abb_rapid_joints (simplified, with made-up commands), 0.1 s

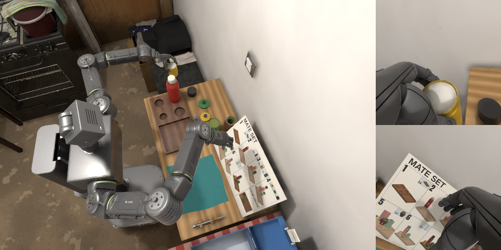R joints 124 18 -110 92 -94 69 -106, 568 -13 315, 0 0 -100, 100 0 0, 81, tips 13 -10 103, 18 89 104, 3 90 105, -11 90 102, -24 88 86. L joints 100 113 -99 112 73 -48 60, 409 540 194, 34 -33 -88, -70 -71 -1, 46, tips 12 -11 105, 20 -69 106, 5 -71 105, -9 -36 47, -18 -35 43. Torso joints 679. Base. Camera 417 -397 1300, 3 44 -90, 99 -14 -4
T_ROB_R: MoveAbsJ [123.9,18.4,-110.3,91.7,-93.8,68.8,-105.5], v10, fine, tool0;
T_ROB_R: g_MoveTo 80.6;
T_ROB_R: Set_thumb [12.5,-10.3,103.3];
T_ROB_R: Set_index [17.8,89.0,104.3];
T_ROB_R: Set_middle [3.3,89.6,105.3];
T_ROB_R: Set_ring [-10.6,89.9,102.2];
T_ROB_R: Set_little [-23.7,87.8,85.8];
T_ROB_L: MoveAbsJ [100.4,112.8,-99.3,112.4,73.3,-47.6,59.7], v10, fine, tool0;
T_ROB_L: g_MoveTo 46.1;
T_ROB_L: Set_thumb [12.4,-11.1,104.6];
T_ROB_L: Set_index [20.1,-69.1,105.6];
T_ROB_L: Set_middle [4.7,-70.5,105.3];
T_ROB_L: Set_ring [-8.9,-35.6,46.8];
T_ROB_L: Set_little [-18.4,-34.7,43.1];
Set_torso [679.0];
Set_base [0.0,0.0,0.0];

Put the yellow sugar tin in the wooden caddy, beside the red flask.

T_ROB_R: MoveAbsJ [123.8,18.4,-110.3,91.7,-93.9,68.8,-105.5], v10, fine, tool0;
T_ROB_L: MoveAbsJ [100.0,125.2,-102.0,118.4,83.2,-43.7,41.2], v500, fine, tool0;
T_ROB_L: g_MoveTo 31.5;
T_ROB_L: Set_thumb [14.9,-41.3,97.1];
T_ROB_L: Set_index [19.1,-52.8,103.4];
T_ROB_L: Set_middle [5.2,-54.0,101.9];
T_ROB_L: Set_ring [-9.1,-35.8,46.4];
T_ROB_L: Set_little [-18.1,-34.7,43.3];
